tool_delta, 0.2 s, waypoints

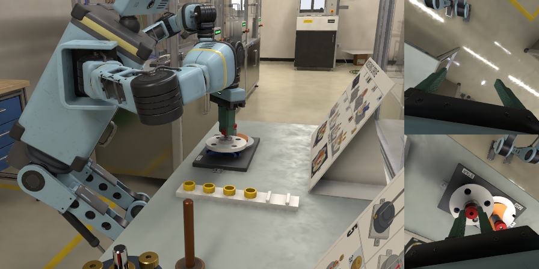R 63 335 1038, -1 100 0, -48 0 88, 27. L 10 247 1582, 0 100 1, -6 -1 100, 110. Base. Camera 422, 0 32 95, 100 1 0

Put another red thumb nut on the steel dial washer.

R500500503500500500490 L500500500
